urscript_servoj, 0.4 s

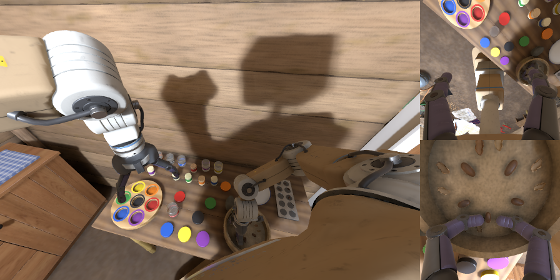R joints 42 41 -97 109 -61 -46 0, 188 -250 29, 0 0 -100, -85 52 0, 18, tips 0 -18 130, 0 17 130. L joints 120 -14 -104 77 -75 33 -87, 347 -16 390, 0 0 -100, 0 -100 0, 126, tips 0 75 146, 0 -74 147. Torso joints 669. Base. Head -32 42. Camera 86 -47 745, 63 -39 -67, -53 -85 0
servoj([0.7367, 0.7069, -1.6849, 1.9026, -1.0630, -0.7982, -0.0044]) # right
rq_move(219) # right
set_thumb([0.000, -0.018, 0.130]) # right
set_index([0.000, 0.017, 0.130]) # right
servoj([2.0926, -0.2494, -1.8100, 1.3524, -1.3151, 0.5695, -1.5270]) # left
rq_move(0) # left
set_thumb([0.000, 0.075, 0.146]) # left
set_index([0.000, -0.074, 0.147]) # left
set_torso([0.669])
set_base([0.000, 0.000, 0.0000])
set_head([-0.5570, 0.7323])

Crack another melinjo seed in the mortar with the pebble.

servoj([0.7600, 0.7096, -1.6393, 1.9601, -1.1772, -0.7857, 0.2246]) # right
rq_move(213) # right
set_thumb([0.000, -0.023, 0.130]) # right
set_index([0.000, 0.023, 0.130]) # right
set_base([0.000, 0.000, -0.0001])
